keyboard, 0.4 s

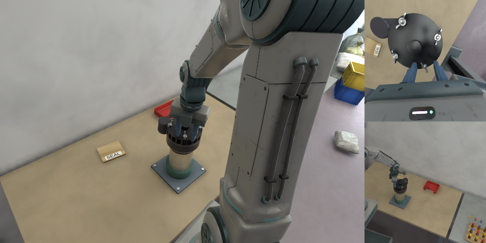R 62 490 504, 0 100 0, 95 0 -32, 42. Base. Camera 1529, 7 65 76, 100 -10 0

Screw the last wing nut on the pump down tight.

> a1 f1 s1 q3 x42
